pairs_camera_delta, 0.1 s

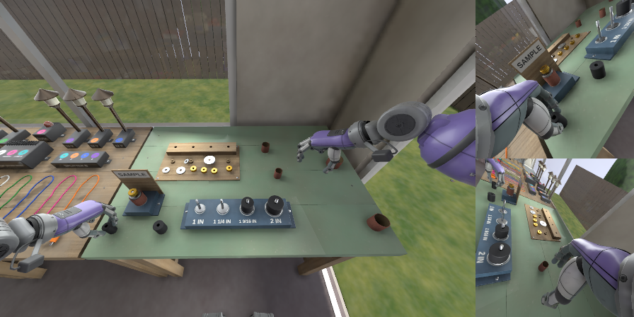R 235 15 493, 0 67 74, -77 -48 43, 64, tips 15 7 124, 24 86 126, 6 86 126, -10 40 66. L -397 207 481, 0 67 74, -34 70 -63, 18, tips 15 -29 124, 24 -62 125, 6 -63 125, -10 -41 62. Base. Head 0 48. Camera 530, 0 -67 -74

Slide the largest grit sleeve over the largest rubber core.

R: position x=+1 y=+0 z=+1 rotation rx=+0.0 ry=+0.3 rz=+0.4 grip=+4 thumb thumb_x=+0 thumb_y=-2 thumb_z=+0 index index_x=+0 index_y=+2 index_z=+0 middle middle_x=+0 middle_y=+2 middle_z=+0 ring ring_x=+0 ring_y=+0 ring_z=+0 | L: position x=+1 y=-2 z=-3 grip=-15 thumb thumb_x=+1 thumb_y=-12 thumb_z=-3 index index_x=-1 index_y=+6 index_z=-2 middle middle_x=+0 middle_y=+5 middle_z=-2 ring ring_x=+0 ring_y=+0 ring_z=-3 | base forward=+0 left=+0 turn_left=+0.0
